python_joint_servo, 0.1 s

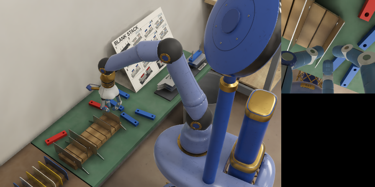R joints -8 19 -4 109 3 52 102, 479 37 112, 0 1 -100, -17 -98 -1, 17, tips 0 -16 146, 14 8 147, -15 8 146. Torso joints 516. Base. Camera -226 1026 1379, 34 -63 -70, -88 -47 -1
arm.servo_j([-0.143, 0.326, -0.076, 1.907, 0.049, 0.907, 1.786])
arm.gripper.move(0.017)
arm.move_thumb(0.000, -0.016, 0.146)
arm.move_index(0.014, 0.008, 0.147)
arm.move_middle(-0.015, 0.008, 0.146)
torso.move(0.516)
base.move(0.000, 0.000, 0.000)

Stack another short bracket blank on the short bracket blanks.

arm.servo_j([-0.151, 0.338, -0.076, 1.912, 0.033, 0.897, 1.788])
arm.move_thumb(0.000, -0.017, 0.147)
arm.move_middle(-0.014, 0.008, 0.146)
